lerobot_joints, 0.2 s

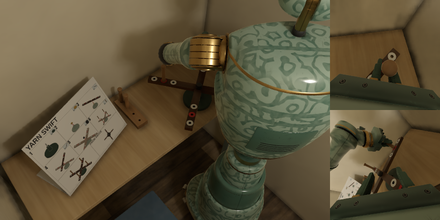R joints 0 22 -55 96 -122 0 -2, 319 45 166, 57 79 -23, 49 -55 -68, 62. L joints 46 28 -79 82 39 -81 -69, 516 189 134, 53 18 -83, 34 -94 1, 17. Torso joints 524. Base. Camera -690 325 1261, 60 4 -80, 7 -100 0
{"right_j1.pos": -0.3, "right_j2.pos": 22.4, "right_j3.pos": -54.8, "right_j4.pos": 96.0, "right_j5.pos": -122.2, "right_j6.pos": 0.2, "right_j7.pos": -2.0, "right_grip.pos": 56, "left_j1.pos": 45.6, "left_j2.pos": 28.0, "left_j3.pos": -78.8, "left_j4.pos": 82.4, "left_j5.pos": 38.8, "left_j6.pos": -80.9, "left_j7.pos": -69.0, "left_grip.pos": 16, "t1.pos": 524.0, "forward.pos": 0.0, "left.pos": 0.0, "turn_left.pos": 0.0}

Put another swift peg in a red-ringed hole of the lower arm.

{"right_j1.pos": -0.2, "right_j2.pos": 22.3, "right_j3.pos": -54.8, "right_j4.pos": 95.9, "right_j5.pos": -122.2, "right_j6.pos": 0.3, "right_j7.pos": -2.0, "right_grip.pos": 56, "left_j1.pos": 45.0, "left_j2.pos": 27.2, "left_j3.pos": -79.4, "left_j4.pos": 79.9, "left_j5.pos": 37.3, "left_j6.pos": -78.4, "left_j7.pos": -69.4, "left_grip.pos": 0, "t1.pos": 523.8, "forward.pos": 0.0, "left.pos": 0.0, "turn_left.pos": 0.0}
